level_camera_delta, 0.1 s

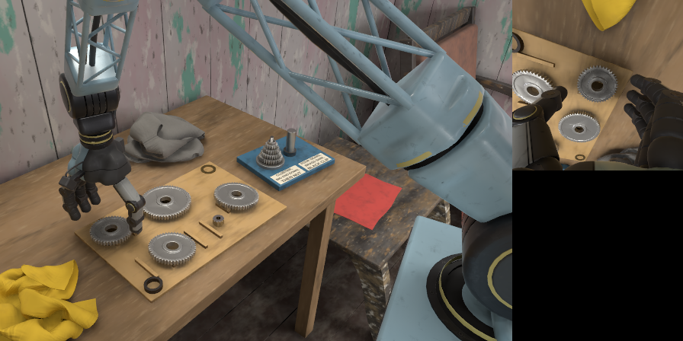R -277 655 769, 0 100 0, -90 0 44, 108, tips 0 -67 176, 30 65 178, 0 64 178, -30 65 178. Camera 1483, 3 57 82, 100 -5 0

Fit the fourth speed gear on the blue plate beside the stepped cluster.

R500501500500500500499t500502500i500499500m500499500r500499500
